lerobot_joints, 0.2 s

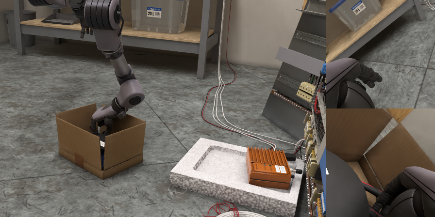R joints -28 3 70 58 -55 -137, 54 -165 57, 14 8 -99, -10 99 7, 6, tips 15 38 124, 21 59 126, 5 60 125, -12 43 55, -28 40 50. L joints 23 -10 67 -12 -54 5, 618 187 327, 0 0 -100, -100 0 0, 96, tips 15 12 123, 26 -105 124, 5 -106 125, -16 -106 122, -40 -102 103. Torso joints 23. Base. Camera -1162 -755 662, 90 27 -34, 30 -95 5
{"right_j1.pos": -27.9, "right_j2.pos": 2.9, "right_j3.pos": 70.2, "right_j4.pos": 57.9, "right_j5.pos": -55.0, "right_j6.pos": -137.4, "right_grip.pos": 7, "right_thumb_x.pos": 14.9, "right_thumb_y.pos": 37.9, "right_thumb_z.pos": 123.8, "right_index_x.pos": 21.5, "right_index_y.pos": 59.0, "right_index_z.pos": 125.8, "right_middle_x.pos": 5.0, "right_middle_y.pos": 59.6, "right_middle_z.pos": 124.6, "right_ring_x.pos": -11.8, "right_ring_y.pos": 43.0, "right_ring_z.pos": 55.2, "right_little_x.pos": -27.7, "right_little_y.pos": 40.1, "right_little_z.pos": 50.3, "left_j1.pos": 23.1, "left_j2.pos": -9.8, "left_j3.pos": 67.2, "left_j4.pos": -11.8, "left_j5.pos": -53.7, "left_j6.pos": 4.7, "left_grip.pos": 100, "left_thumb_x.pos": 15.0, "left_thumb_y.pos": 12.0, "left_thumb_z.pos": 123.1, "left_index_x.pos": 25.9, "left_index_y.pos": -105.4, "left_index_z.pos": 124.4, "left_middle_x.pos": 5.0, "left_middle_y.pos": -106.2, "left_middle_z.pos": 125.3, "left_ring_x.pos": -16.1, "left_ring_y.pos": -106.3, "left_ring_z.pos": 121.7, "left_little_x.pos": -39.7, "left_little_y.pos": -102.0, "left_little_z.pos": 103.2, "t1.pos": 22.7, "forward.pos": 0.0, "left.pos": 0.0, "turn_left.pos": 0.0}

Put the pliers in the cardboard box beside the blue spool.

{"right_j1.pos": -26.3, "right_j2.pos": 2.1, "right_j3.pos": 66.5, "right_j4.pos": 57.0, "right_j5.pos": -52.7, "right_j6.pos": -138.2, "right_grip.pos": 0, "right_thumb_x.pos": 20.7, "right_thumb_y.pos": 75.1, "right_thumb_z.pos": 102.8, "right_index_x.pos": 19.5, "right_index_y.pos": 32.4, "right_index_z.pos": 112.1, "right_middle_x.pos": 5.0, "right_middle_y.pos": 41.6, "right_middle_z.pos": 114.6, "right_ring_x.pos": -11.7, "right_ring_y.pos": 43.0, "right_ring_z.pos": 55.1, "right_little_x.pos": -27.5, "right_little_y.pos": 40.2, "right_little_z.pos": 50.3, "left_j1.pos": 23.1, "left_j2.pos": -9.8, "left_j3.pos": 67.2, "left_j4.pos": -11.8, "left_j5.pos": -53.7, "left_j6.pos": 4.7, "left_grip.pos": 100, "left_thumb_x.pos": 15.0, "left_thumb_y.pos": 12.0, "left_thumb_z.pos": 123.1, "left_index_x.pos": 25.9, "left_index_y.pos": -105.4, "left_index_z.pos": 124.4, "left_middle_x.pos": 5.0, "left_middle_y.pos": -106.2, "left_middle_z.pos": 125.3, "left_ring_x.pos": -16.1, "left_ring_y.pos": -106.3, "left_ring_z.pos": 121.7, "left_little_x.pos": -39.7, "left_little_y.pos": -102.0, "left_little_z.pos": 103.2, "t1.pos": 22.8, "forward.pos": 0.0, "left.pos": 0.0, "turn_left.pos": 0.0}
